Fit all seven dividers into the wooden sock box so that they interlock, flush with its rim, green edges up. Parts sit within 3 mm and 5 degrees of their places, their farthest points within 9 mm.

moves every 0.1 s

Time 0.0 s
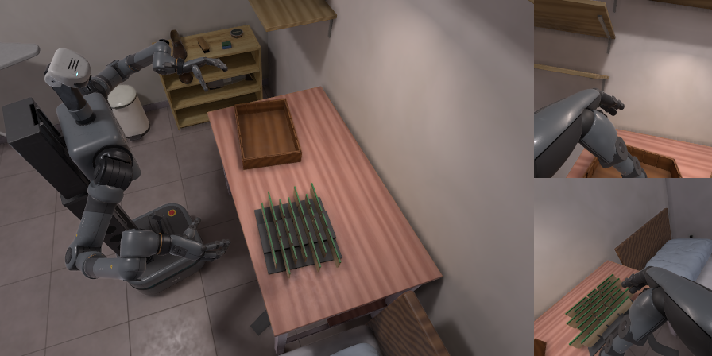C555 R449726359547552571577515437096t517487622i529606624m506607625r482607621e339753350 L437715529572554457434537435096t517513622i529394624m506393625r482393621e314736570

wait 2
Rr501490501
Rr504458495
Rr505436468
Rr504447448
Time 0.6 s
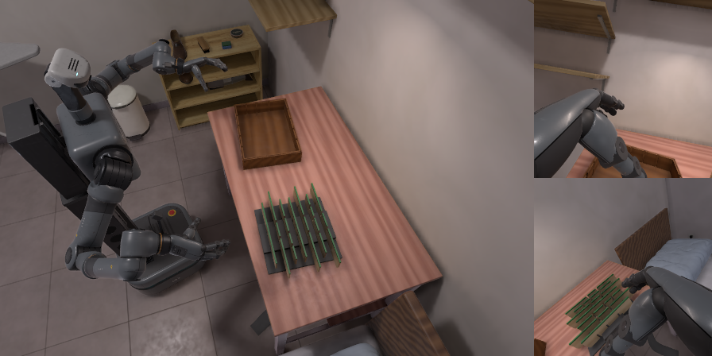C555 R449726359547552571576515437096t517487622i529606624m506607625r486566616e339753350 L437715529572554457434537435096t517513622i529394624m506393625r482393621e314736570

Rr501474453
Rr500496474
Rr500500492
Rr500500497
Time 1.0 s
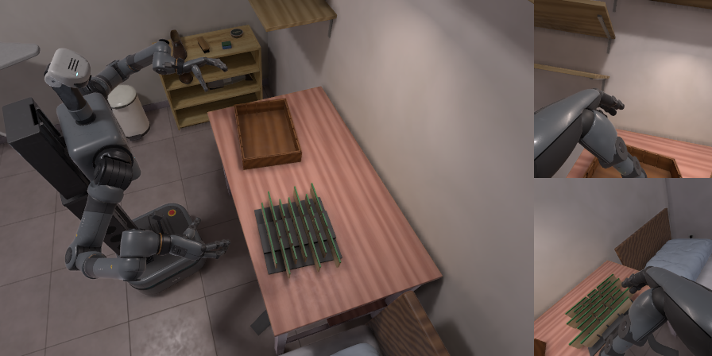C555 R449726359547552571576515437096t517487622i529606624m506607625r487540568e339753350 L437715529572554457434537435096t517513622i529394624m506393625r482393621e314736570

R500498500 L500498500
R500493500e500494500 L500493500e500494500
R500487500e500487501 L500487500e499487500
R500482500e499481501 L500482500e499481500
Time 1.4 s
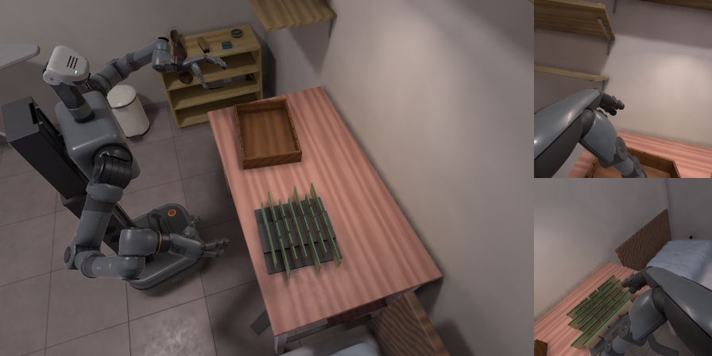C555 R449723359547552571576515437096t517487622i529606624m506607625r487540567e339750350 L437711529573554457434537435096t517513622i529394624m506393625r482393621e314733570

R500478500e500478499 L499478500e500478500
R500473500e502476496 L500473500e502476501
R500475500e501477497 L500475500e502477501
R500481500e500480500 L500480500e500480500
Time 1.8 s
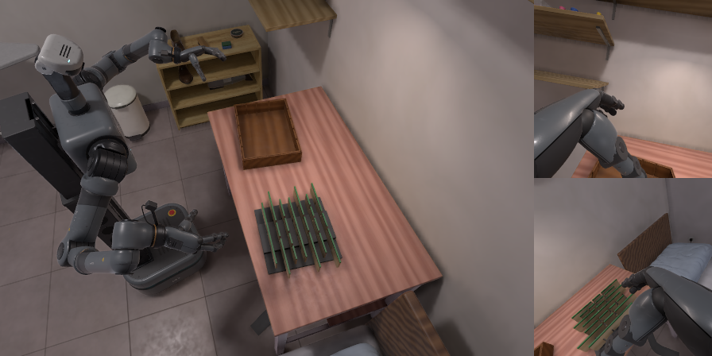C555 R449712359547552571576515437096t517487622i529606624m506607625r487540567e339740349 L437701529572554457434537435096t517513622i529394623m506393625r482393621e314723571

R500482500e500482501 L500481500e500481500
R499480500e500481500 L500480500e500481500
R500481500e500481500 L500481500e500481500
R500481500e500481500 L500481500e500481500
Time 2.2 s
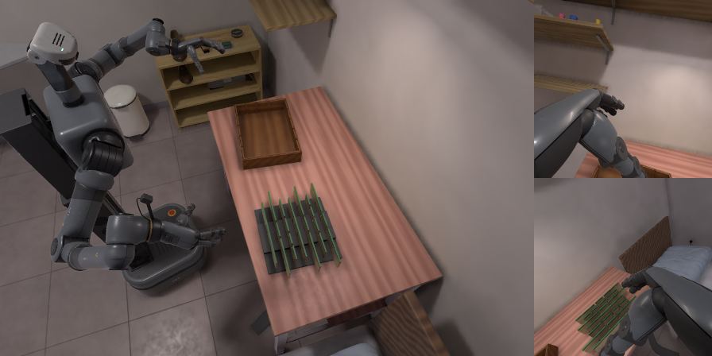C555 R449704359547552571576515437096t517487622i529606624m506607625r487540567e339732349 L437692529572554457434537435096t517513622i529394623m506393625r482393621e314714570

R500480500e500481500 L500481500e500481500
R500481500e500481501 L500481500e500481500
R500481500e500480501 L500481500e500481500
R500481500e499480501 L500481500e499480500
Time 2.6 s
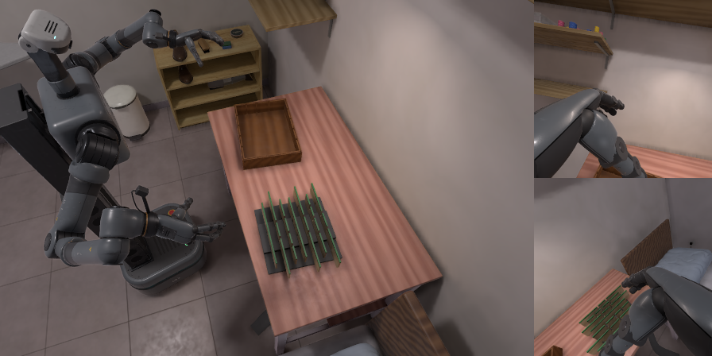C555 R449695359547552571576515437096t517487622i529606624m506607625r487540567e339723349 L437684529572554457434537435096t517513622i529394623m506393625r482393621e314705570

R500480500e500480500 L500479500e500479500
R500480500e500481501 L499480500e500480500
R500485500e498482503 L500485500e498482499
R500492500e498488504 L500492500e498488499
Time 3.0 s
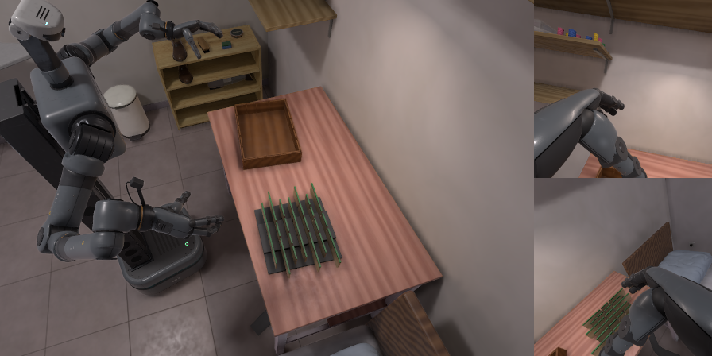C555 R449687359547552571577515437096t517487622i529606624m506607625r487540567e339714350 L437675529572554457434537435096t517513622i529394623m506393625r482393621e314697570

hold
R500499500 L500500500
hold
hold
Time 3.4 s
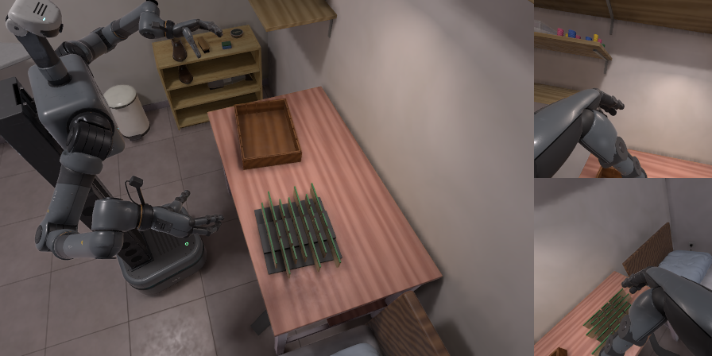C555 R449686359547552571577515437096t517487622i529606624m506607625r487540567e339713350 L437675529572554457434537435096t517513622i529394623m506393625r482393621e313696570

hold
B500500502
B501500510
B503500523
R500500502 L500500501 B504500538
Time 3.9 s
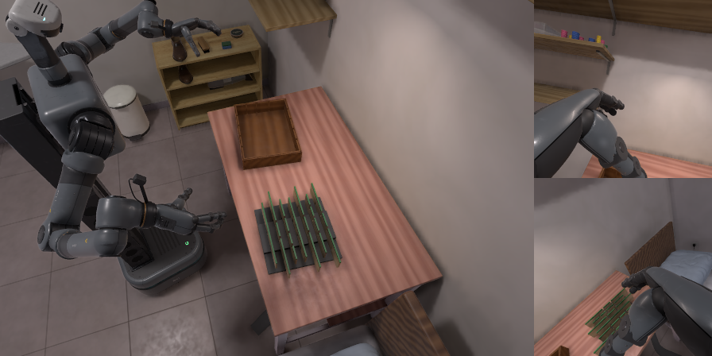C555 R451686362545552572578515440096t517487622i529606624m506607625r487540567e342713351 L435675532574554459436537433096t517513622i529394623m506393625r482393621e310696570

R501499503 L500500503 B505500551
L499500503 B507500560
R500499502 B508500566
B508501571
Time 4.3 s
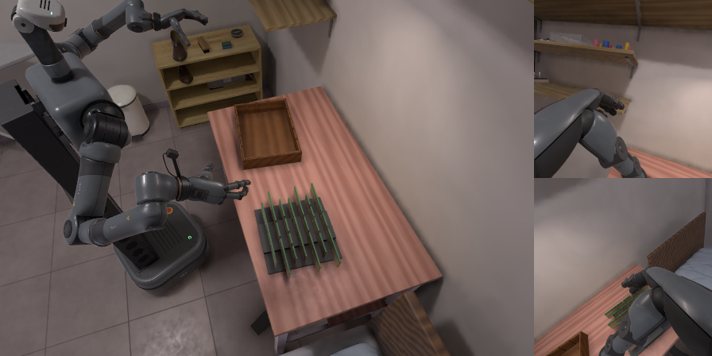C555 R466686388532552579588515454096t517487622i529606623m506607625r487540567e360713357 L420675552580554473448537423096t517513622i529394623m506393625r482393621e291696567

B508501574
L499500500 B508501574
B508501570
B507501565
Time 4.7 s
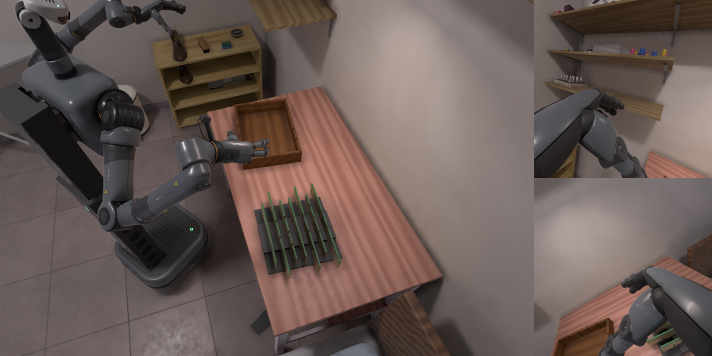C555 R478686423514552584596515475096t517487622i529606623m506607625r487540567e381713369 L396675572584554491467537413096t517513622i529394623m506393625r482393621e266696558

B506500557
B506500547
R500500498 L501499498 B505500535
B503500523
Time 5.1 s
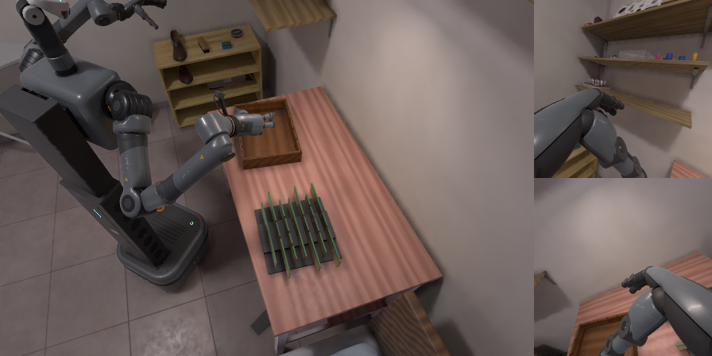C555 R481686447501553585598515490096t517487622i529606623m506607625r487540567e394713379 L378675583584554504480537409096t517513622i529394623m506393625r482393621e252696549

R500500498 B501500510
R500500497 L501499499
hold
hold
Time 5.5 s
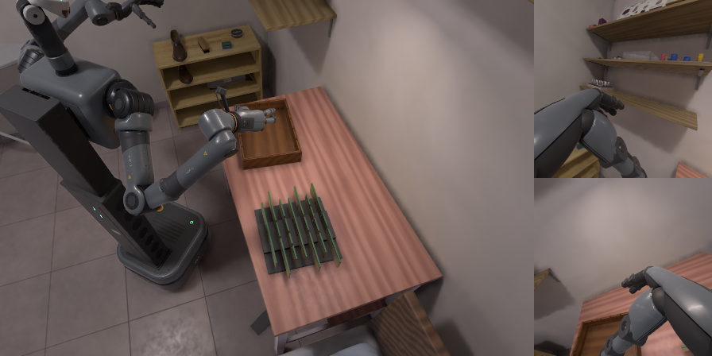C555 R481686450499552585598515491096t517487622i529606623m506607625r487540567e395713381 L376675584584554505482537409096t517513622i529394623m506393625r482393621e251696548

hold
hold
hold
hold
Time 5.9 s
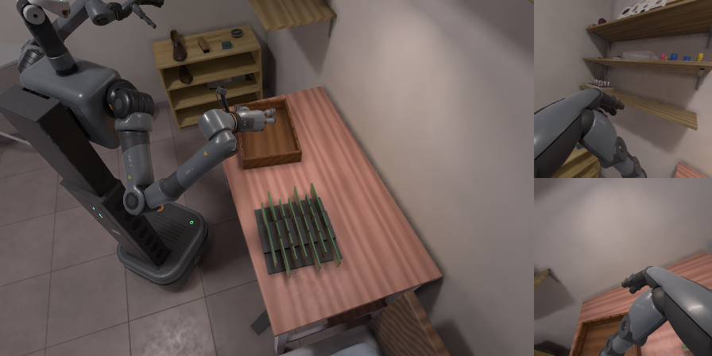C555 R481686450499552585598515491096t517487622i529606623m506607625r487540567e395713381 L376675584584554505482537409096t517513622i529394623m506393625r482393621e251696549

hold
R500499501501500500500
R501496503504500500500
R501492505508499500500e499501501
